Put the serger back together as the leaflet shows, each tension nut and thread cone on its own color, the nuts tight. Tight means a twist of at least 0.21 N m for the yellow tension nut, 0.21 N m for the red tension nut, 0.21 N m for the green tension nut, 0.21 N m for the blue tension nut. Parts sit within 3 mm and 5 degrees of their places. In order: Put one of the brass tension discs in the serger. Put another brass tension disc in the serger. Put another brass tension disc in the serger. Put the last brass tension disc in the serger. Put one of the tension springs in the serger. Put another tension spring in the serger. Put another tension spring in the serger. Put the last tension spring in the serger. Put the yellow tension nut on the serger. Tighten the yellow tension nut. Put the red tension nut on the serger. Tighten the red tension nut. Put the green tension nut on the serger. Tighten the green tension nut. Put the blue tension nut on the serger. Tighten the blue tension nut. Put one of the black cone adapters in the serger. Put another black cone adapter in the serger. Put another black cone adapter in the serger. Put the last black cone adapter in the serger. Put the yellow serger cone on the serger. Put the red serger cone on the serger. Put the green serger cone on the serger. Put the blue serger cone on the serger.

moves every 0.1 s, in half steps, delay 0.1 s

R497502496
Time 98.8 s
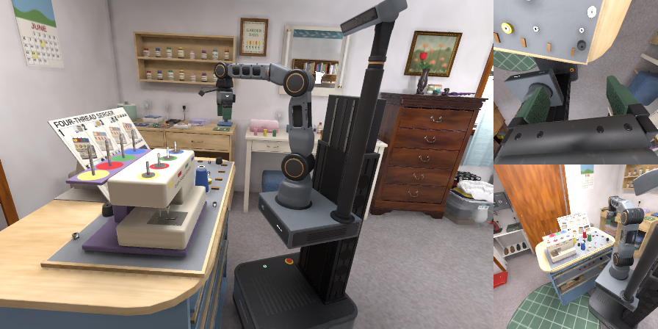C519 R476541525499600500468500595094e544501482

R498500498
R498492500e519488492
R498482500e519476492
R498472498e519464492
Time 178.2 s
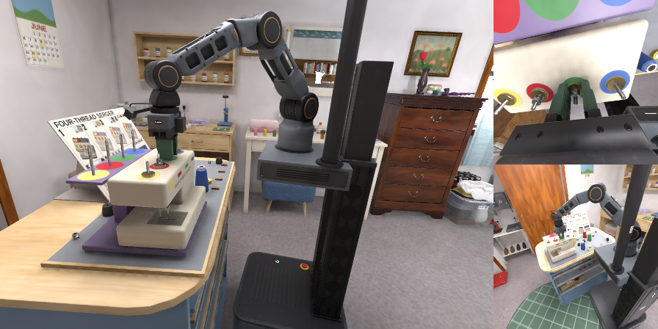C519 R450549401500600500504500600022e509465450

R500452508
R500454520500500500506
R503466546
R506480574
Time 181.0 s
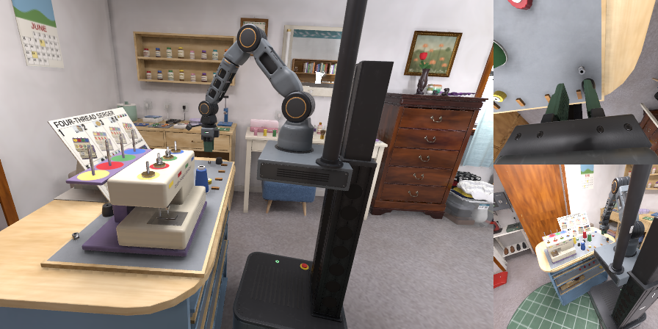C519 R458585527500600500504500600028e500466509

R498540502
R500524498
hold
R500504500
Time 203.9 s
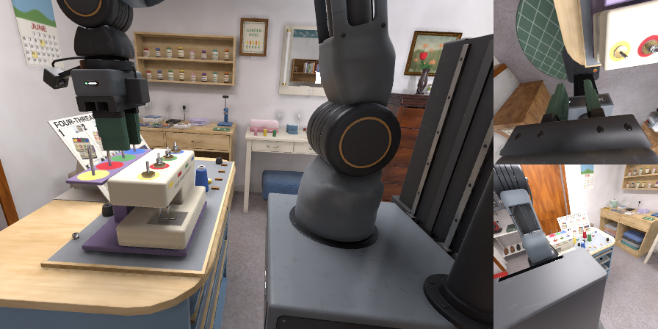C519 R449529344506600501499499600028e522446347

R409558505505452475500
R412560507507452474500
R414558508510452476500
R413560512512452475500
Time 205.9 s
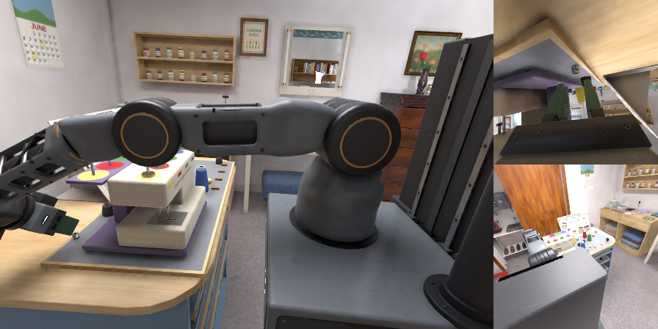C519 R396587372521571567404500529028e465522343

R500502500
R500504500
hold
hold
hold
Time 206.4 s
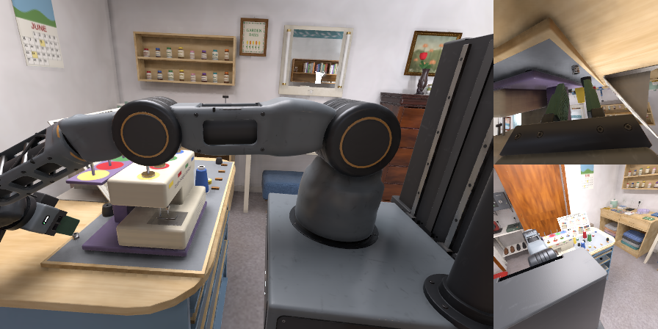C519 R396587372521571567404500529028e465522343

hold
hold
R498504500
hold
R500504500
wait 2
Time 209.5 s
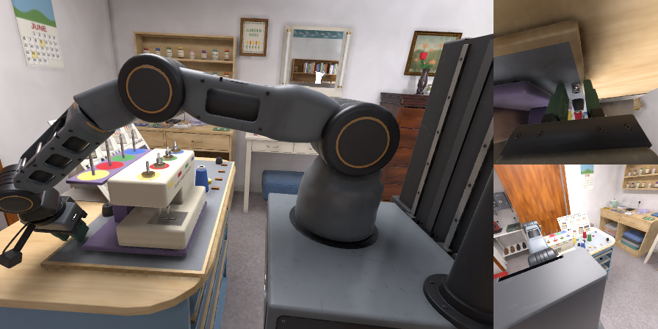C519 R397596376502587550400500504028e466507350

hold
hold
R500508502500500500472
hold
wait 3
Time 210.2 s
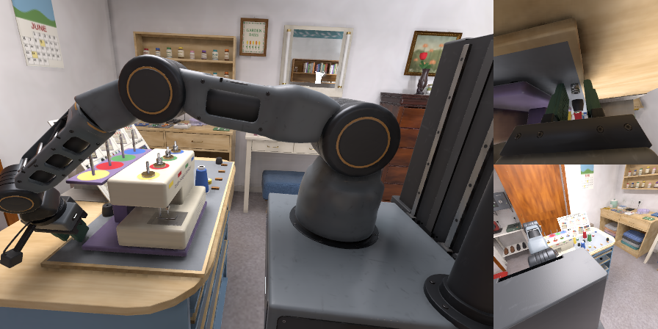C519 R397596376502587550400500504027e466507350

hold
hold
hold
hold
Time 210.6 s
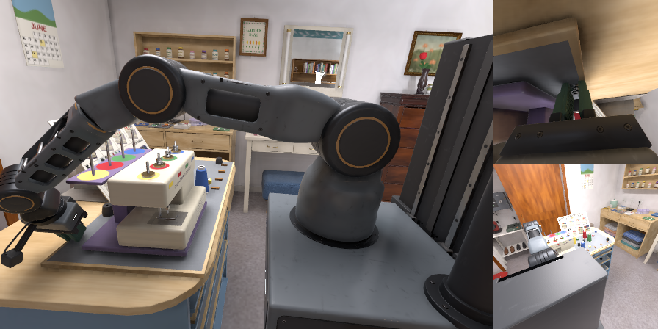C519 R397596377502587550400500504012e466507350

hold
R501492494
R499474486
R493452475500502500500
R490440469500504500500
R485434462500514500500
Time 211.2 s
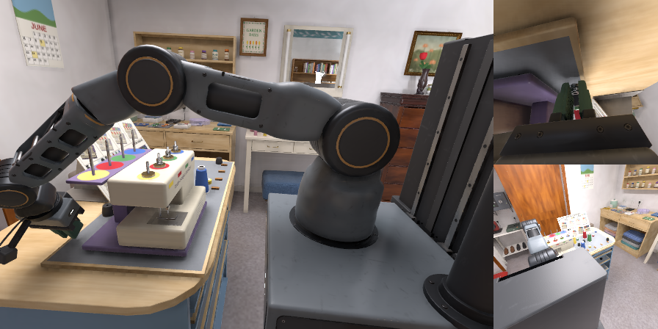C519 R396589373502587550400500505012e467502347

R486428456500526498500
R491418453500538498500
R499410453500546500500
R518404458500552500500
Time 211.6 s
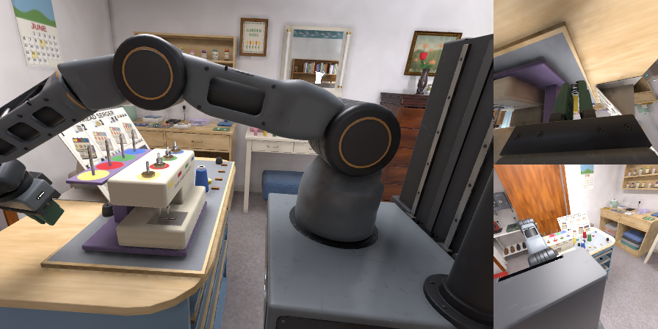C519 R394572364513587548403500526013e467502343

R538406466500552500500
R559412481500554500500
R578422491500554498500
R588432504500556498500
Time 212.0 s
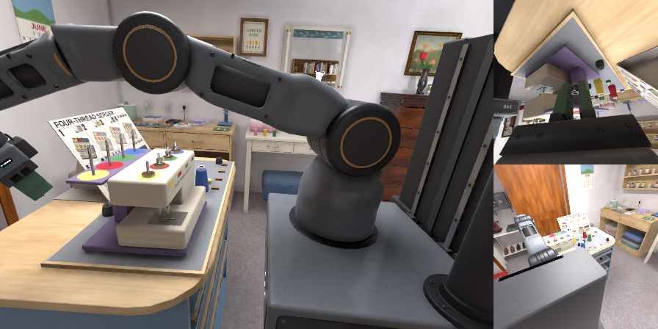C519 R403553358529587540420499559013e472489343

R594438511500558498500
R599444518500558498500
R600450522500560498500
R601456530500560498500
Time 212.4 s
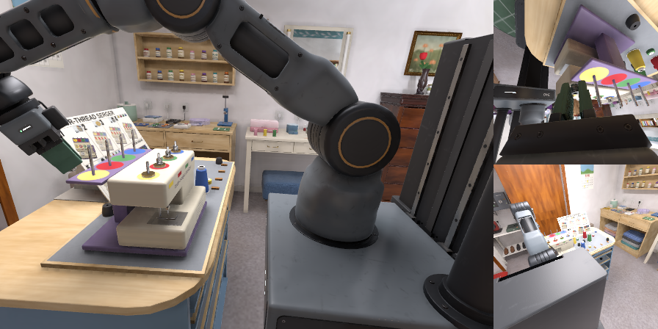C519 R420541359541587527445499584013e480475347

R598464536500558498500
R593478541500548498500
R581494542500534498500
R559512532500520498500
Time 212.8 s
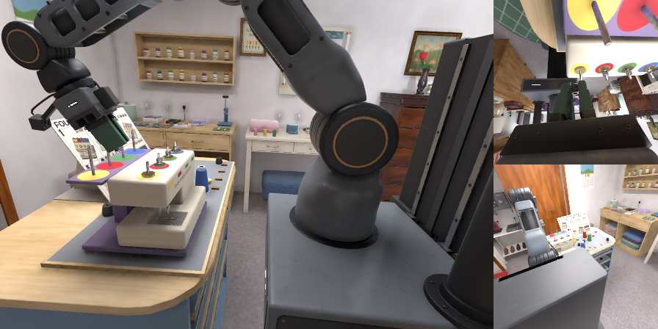C519 R442533367549587507485500599013e496459354

R539522521
R518524509502502500500
R507518503
R502512502
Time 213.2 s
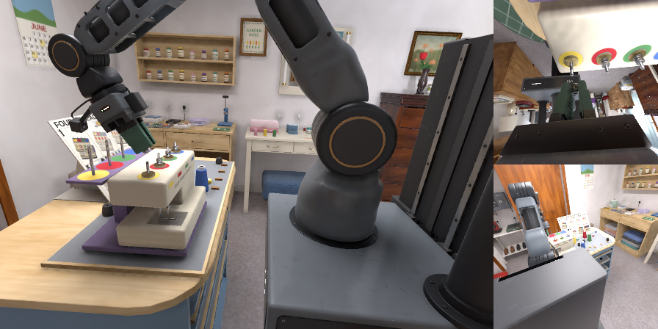C519 R449537371550587505491500600013e498457355

hold
hold
hold
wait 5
R500506498
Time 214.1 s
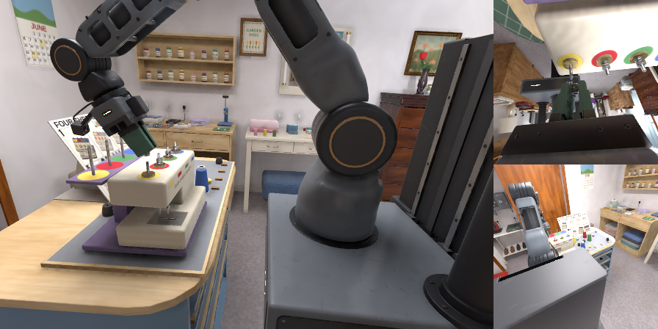C519 R450538371550587505491500600013e498457355

R501510496
R501512494
R501512494
R502512498
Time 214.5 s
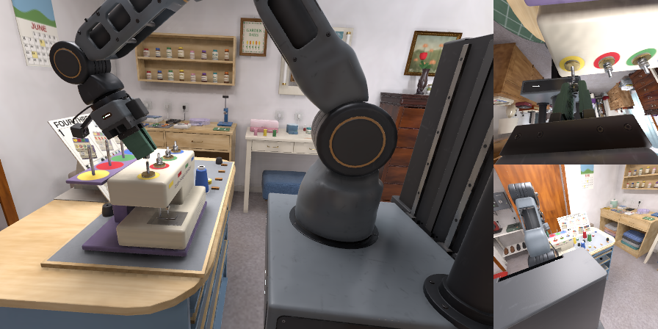C519 R450539370550587505491500600013e498458355

R502512500
R500510500
R500510500
hold
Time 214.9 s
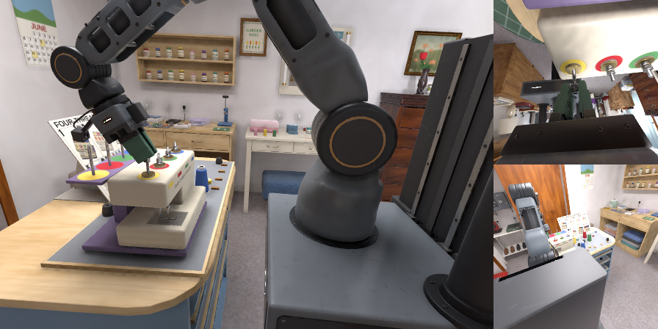C519 R450541370550587505491500600013e497458355

hold
hold
R500512500
R500524500
R500528500
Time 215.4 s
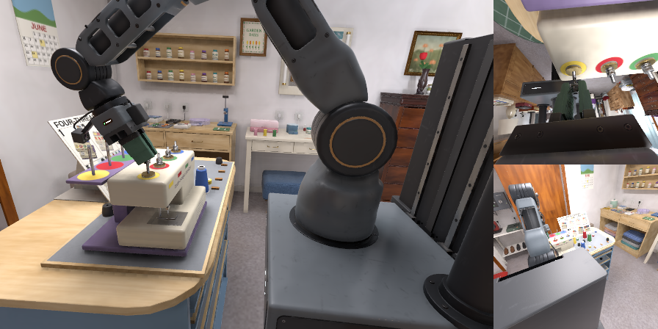C519 R450542370550587505491500600013e497458355

R500524500
R500518500
R500512500500500500510
R500506500500500500509
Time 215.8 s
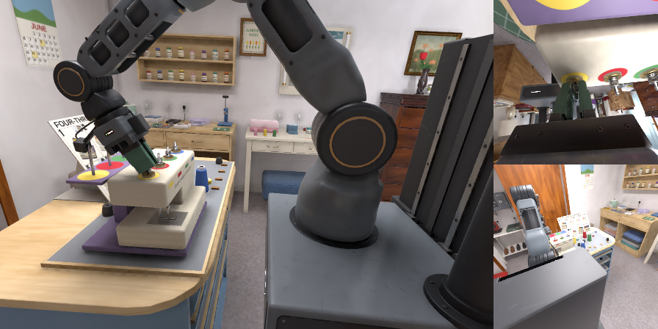C519 R450547370550587505491500600013e495460356

hold
R500502500
hold
hold
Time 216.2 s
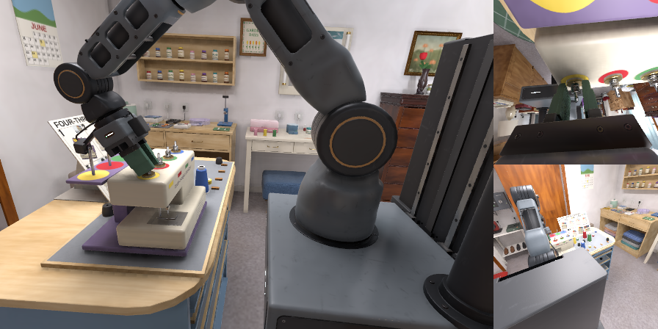C519 R450547370550587505491500600022e495460356

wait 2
R500486500
R500472500
R500462500499502504500
R500464500498504511500
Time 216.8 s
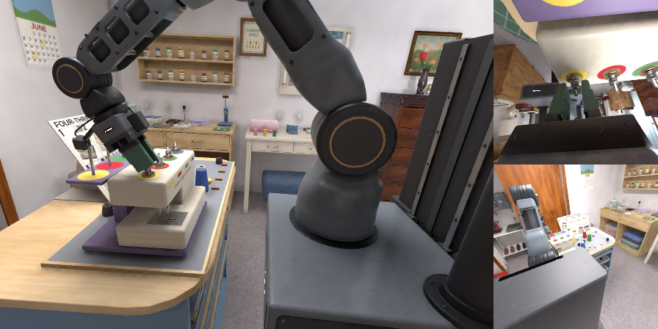C519 R450543370550587505491500600022e497458355

R504468499499506516500
R508478500498508523522
R512486500499508525500
R514490501499508525500
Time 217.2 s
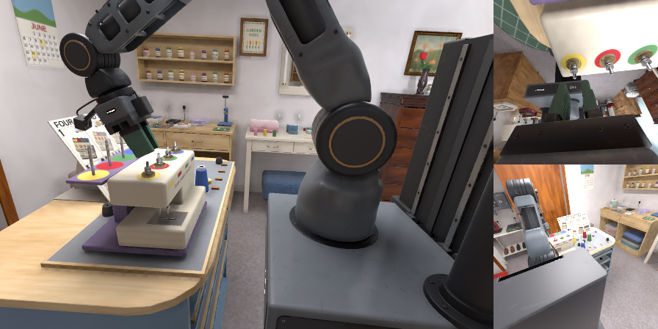C519 R451537370540592502495500600022e504454355

R516488501499510527500
R518482501500510531500
R518478501502510534500
R516476501502510532500
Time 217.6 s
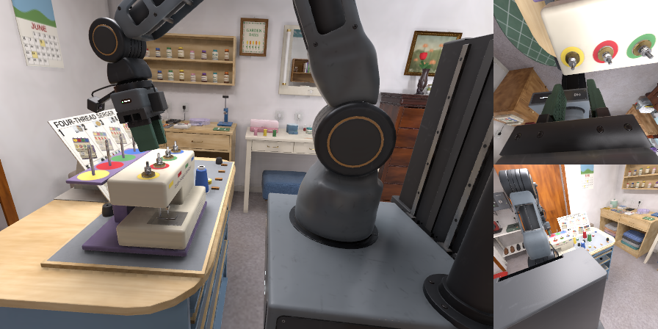C519 R454534370521598499502500600041e516448353

R514480501501508524500
R512482500501506518500
R510486500
R508490500
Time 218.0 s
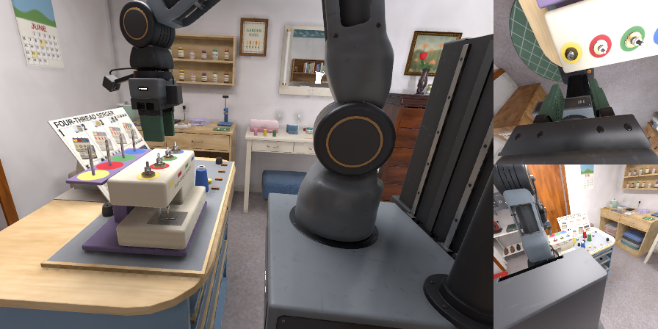C519 R457529370500600500508500600044e531444350

R504496501498500500500
hold
hold
hold
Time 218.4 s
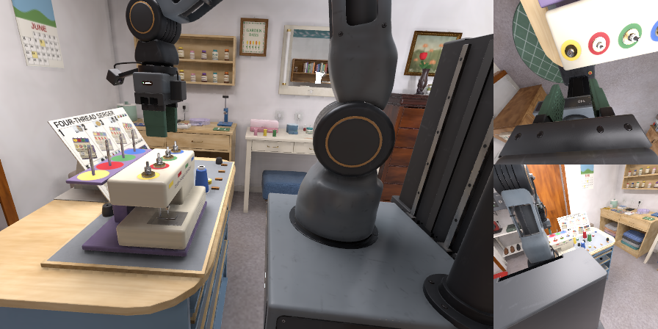C519 R458528370500600500508500600044e532444350

hold
B499500498
B497500492
B493500482
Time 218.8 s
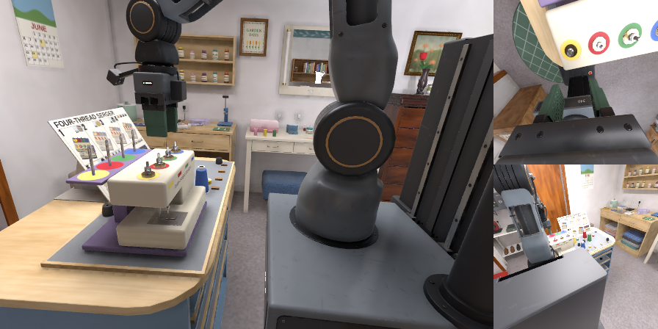C519 R459528370500600500508500600044e532444350

B490500471
R502502502 B486501461
B483501453
R500502502500502500500 B480501446
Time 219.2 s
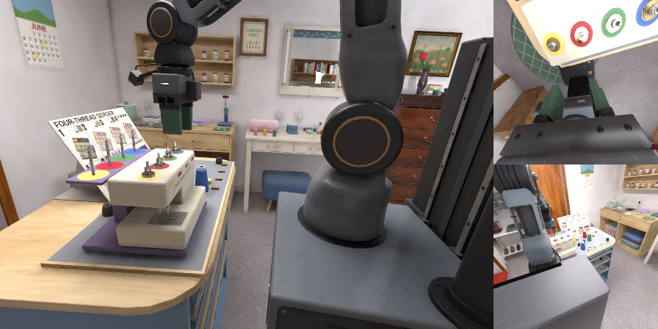C519 R468528380500600500519500598044e539444352

B478501440
B475502433
B472502426
B471502423
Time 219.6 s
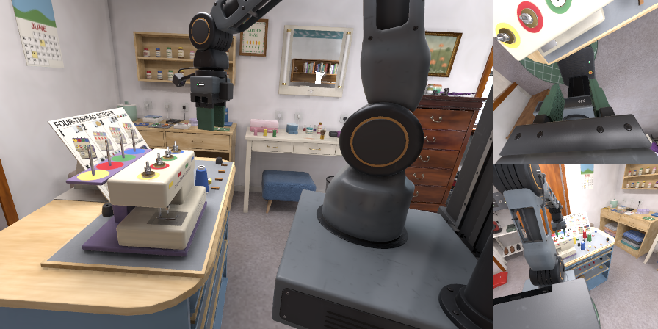C519 R486528395500600500538500592044e550444354

R502502500 B470502420
B469503417
B469503416
B469503418
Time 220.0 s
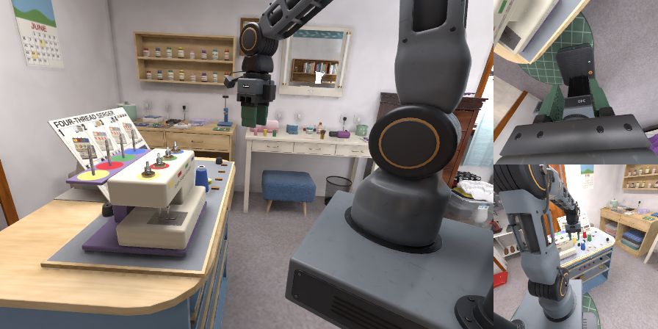C519 R510528407500600500557500582044e561444354

B469503419
B470503421
B471502423
B473502430
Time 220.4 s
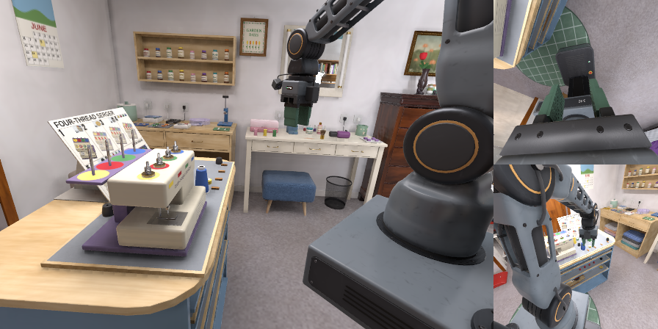C519 R543528415499600500577501564044e579444349

B475502434
B478502439
B481502448
B483501456
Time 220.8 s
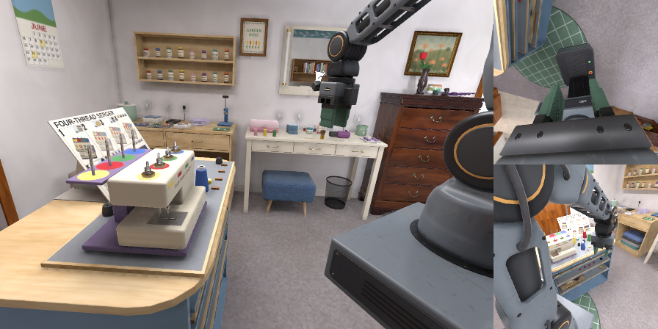C519 R567527415499600500587501549044e588444345

R476506502 B486501465
B490501473
B494501481
R497504505 B497501490
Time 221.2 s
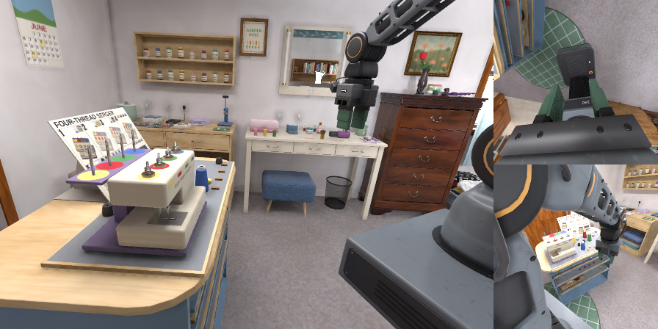C519 R574528413500600500591500542044e591444343

B502501492
B507501486
R491504506500498498500 B512500473
R495504507 B517500459
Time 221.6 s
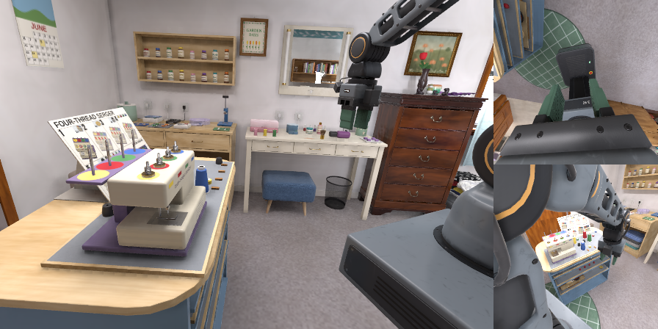C519 R576528416500600500592500539044e591444345

R501502504 B523500448
R499504506498502500500 B527499439
B532499427
B536498417
